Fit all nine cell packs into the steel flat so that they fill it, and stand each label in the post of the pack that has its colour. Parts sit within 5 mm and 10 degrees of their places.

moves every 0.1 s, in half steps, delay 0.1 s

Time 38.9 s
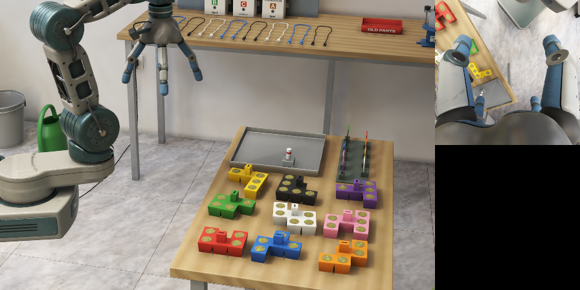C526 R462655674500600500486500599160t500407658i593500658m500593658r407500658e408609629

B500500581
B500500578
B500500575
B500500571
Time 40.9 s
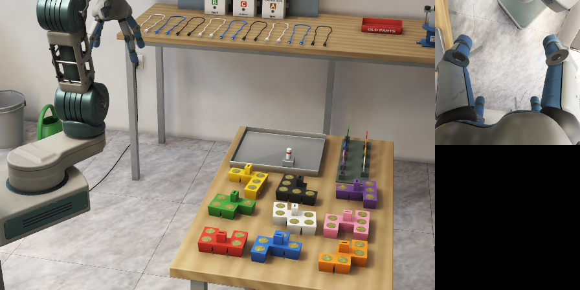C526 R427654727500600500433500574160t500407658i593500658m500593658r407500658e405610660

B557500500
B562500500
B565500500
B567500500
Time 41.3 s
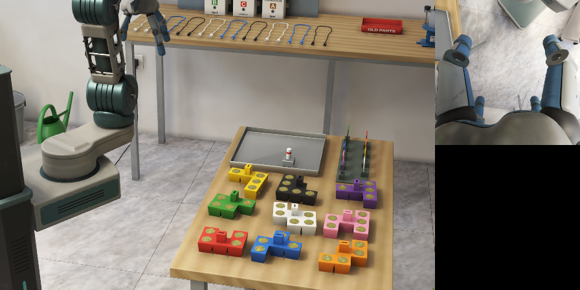C526 R446654744500600500433500574160t500407658i593500658m500593658r407500658e423609676

B568500500
B567500500
B563500500
B558500500
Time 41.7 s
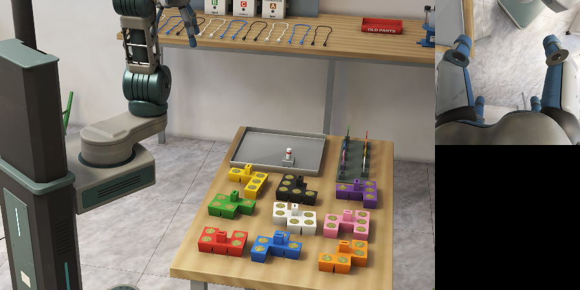C526 R470655766500600500433500574160t500407658i593500658m500593658r407500658e450609700

B553500500
B546500500
B537500500
B528500500
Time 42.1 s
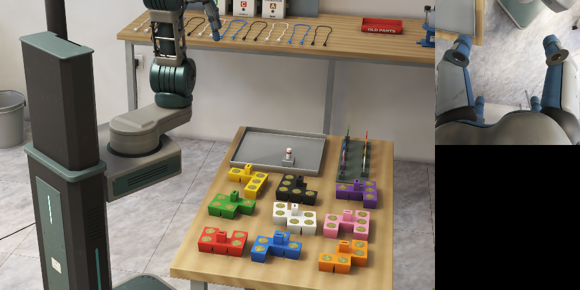C526 R484655779500600500433500574160t500407658i593500658m500593658r407500658e462609711

B518500501
hold
hold
hold
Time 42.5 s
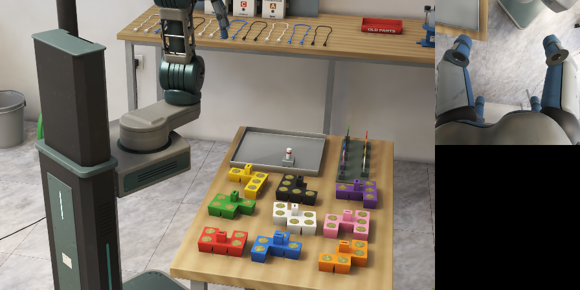C526 R488655783500600500433500574160t500407658i593500658m500593658r407500658e468609717

hold
hold
hold
R500506500t500504500i496500500m500496500r504500500
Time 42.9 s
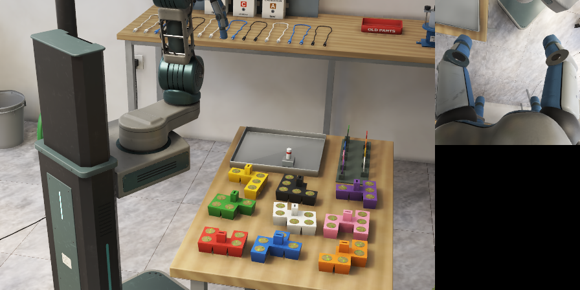C526 R488655783500600500433500574160t500407658i593500658m500593658r407500658e468609717

R500514500t500512500i488500500m500488500r512500500
R500534500t500512500
R500554500t500511499i489500499m500489499r511500499
R501568498t500511499i490500499m500490499r510500499
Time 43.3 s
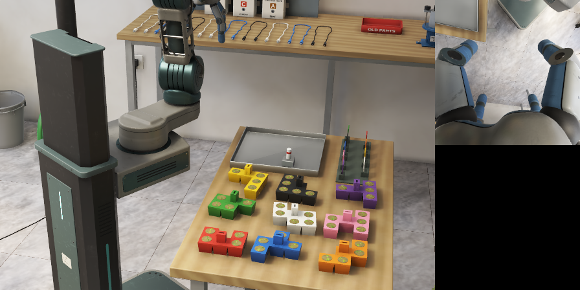C526 R488660783500600500433500574144t500419658i582500658m500582658r418500658e468610716

R504574498t500512500i489500500m500489500r511500500
R515572491500504500500t500513500i488500500m500488500r512500500
R532566485500506500500t500513500i488500500m500488500r512500500
R556552470500512500500t500512500i488500500m500488500r512500500
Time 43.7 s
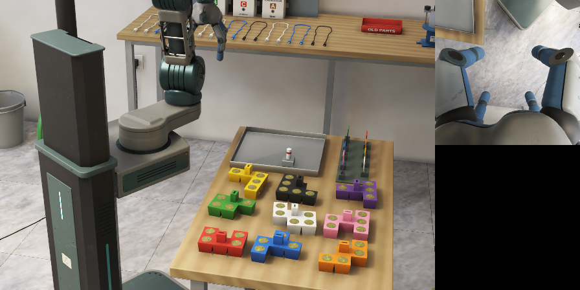C526 R490675782500600499434500575116t500434657i569500658m500569658r431500658e468610714

R578538459501516498500t500512500i488500500m500488500r512500500
R588526449501518498500t500512500i488500500m500488500r512500500
R590520443500520500500t500512500i488500500m500488500r512500500
R587516441500522500500t500512500i488500500m500488500r512500500
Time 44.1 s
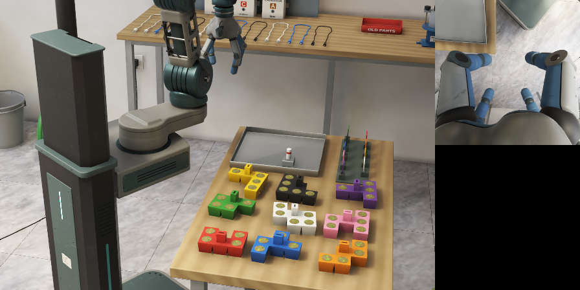C526 R506683773500600500443500582086t500450657i555500658m500555658r445500658e470610712

R585516440501522498500t500512500i488500500m500488500r512500500
R579518437500520497500t500512500i488500500m500488500r512500500
R574518434498520499500t500511500i488500500m500488500r512500500
R570518430498522499500t500505500i488500500m500488500r512500500
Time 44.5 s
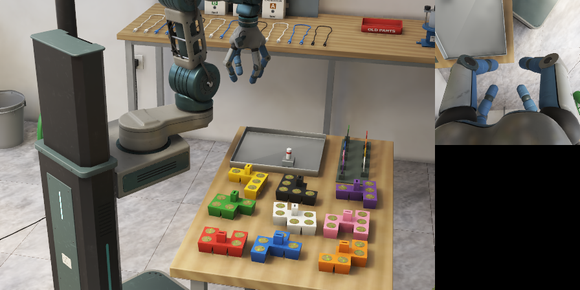C526 R526687759499600500458500591053t500467657i539500658m500539658r461500658e474609710

R565516429501522498500t500501500i499500500m500499500r501500500
R561518426501520498500t500509497i488500496m500488496r512500496
R556518425498520499500t500502500i496500500m500496500r504500500
R553518422498522499500t500506498i487500496m500487496r513500496
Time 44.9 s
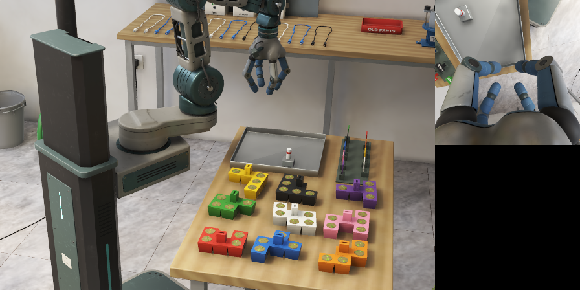C526 R539691743500600500472500596037t500473656i529500656m500529656r471500656e479608708

R549518421498522499500t500497501i500500501m500500501r500500501
R542518416500520500500
R539518414500520500500
R533518412498522499500t500499501
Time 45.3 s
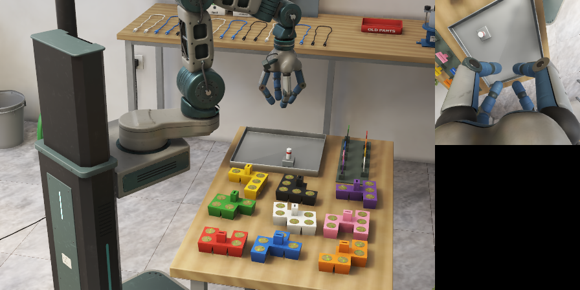C526 R547694728499600500485499599037t500471657i528500656m500528656r472500656e482608706

R529516411498522499500
R524516407498520499500i501500501m500501501
R521518405498520499500
R518518402500520500500
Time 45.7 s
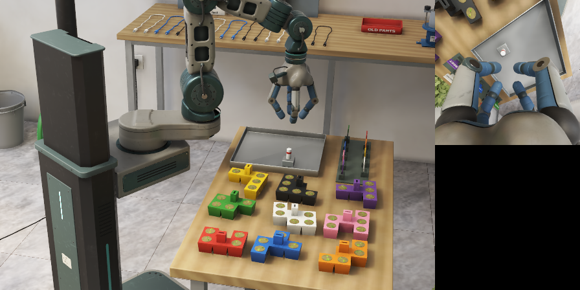C526 R554698706500600500502500600040t500471658i529500657m500529657r471500657e487608700

R512518400500522500500
R507518397498522499500
R503518396498520499500
R498518395498520499500
